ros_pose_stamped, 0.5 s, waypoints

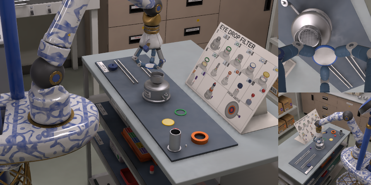R 456 230 133, 0 0 -100, -59 81 0, 40, tips 0 -28 133, 24 14 132, -24 15 133. Base. Camera 103 -1398 949, 16 86 -49, 98 -17 2
pose: {position: {x: 0.4564, y: 0.2298, z: 0.1335}, orientation: {x: -0.309, y: 0.951, z: 0.000, w: 0.002}}
gripper: {position: 0.0398}
thumb: {thumb_x: 0.0000, thumb_y: -0.0275, thumb_z: 0.1329}
index: {index_x: 0.0239, index_y: 0.0141, index_z: 0.1324}
middle: {middle_x: -0.0244, middle_y: 0.0145, middle_z: 0.1326}
base: {forward: 0.0000, left: 0.0000, turn_left: 0.000}

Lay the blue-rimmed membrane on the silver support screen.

pose: {position: {x: 0.4794, y: 0.1979, z: 0.1445}, orientation: {x: -0.309, y: 0.951, z: -0.002, w: 0.001}}
gripper: {position: 0.0248}
thumb: {thumb_x: 0.0000, thumb_y: -0.0215, thumb_z: 0.1304}
index: {index_x: 0.0168, index_y: 0.0092, index_z: 0.1284}
middle: {middle_x: -0.0165, middle_y: 0.0103, middle_z: 0.1287}
base: {forward: -0.0001, left: 0.0002, turn_left: 0.000}
